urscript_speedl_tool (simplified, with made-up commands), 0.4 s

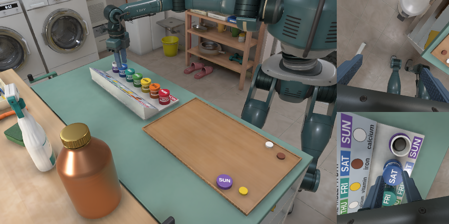R -229 520 1025, -1 100 2, 39 -1 92, 33. L 516 361 411, 0 100 0, -89 0 45, 110. Base. Camera 596, -3 62 79, 100 5 0

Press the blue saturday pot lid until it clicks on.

right: speedl(in_tool([-0.001, 0.003, 0.015, 0.00, 0.00, 0.00]), a=5)
right: rq_move(193)
left: speedl(in_tool([0.000, 0.000, 0.000, 0.00, 0.00, 0.00]), a=5)
left: rq_move(0)
set_base([0.000, 0.000, 0.000])
